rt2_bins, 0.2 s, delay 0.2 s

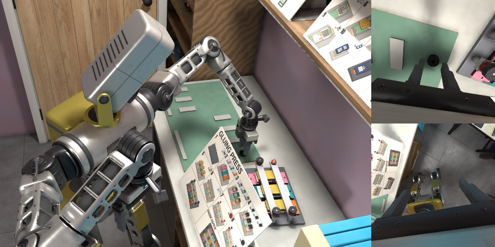R 307 -150 419, 0 0 -100, 0 -100 0, 110. L 253 554 51, 0 0 -100, 78 -62 0, 37. Base. Camera 710 -574 1211, -42 62 -66, 80 60 5

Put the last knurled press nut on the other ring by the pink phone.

0 128 128 128 128 128 128 0 128 128 120 128 128 128 168 128 128 128
